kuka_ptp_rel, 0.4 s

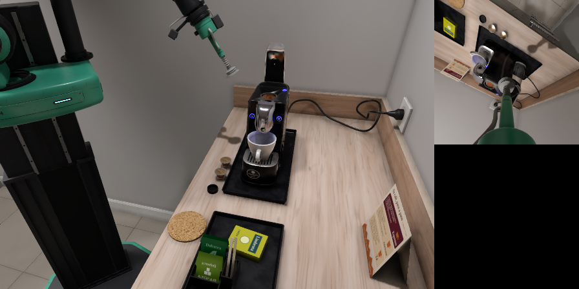R joints -89 23 22 81 -38 36 38, 167 580 281, 37 37 -85, -92 24 -30, 40. Torso joints 903. Camera 899 144 583, -75 38 -55, 47 88 -3

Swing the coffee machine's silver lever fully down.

PTP_REL {A1 -7.44, A2 9.01, A3 -4.78, A4 -13.83, A5 -4.99, A6 9.73, A7 5.84}
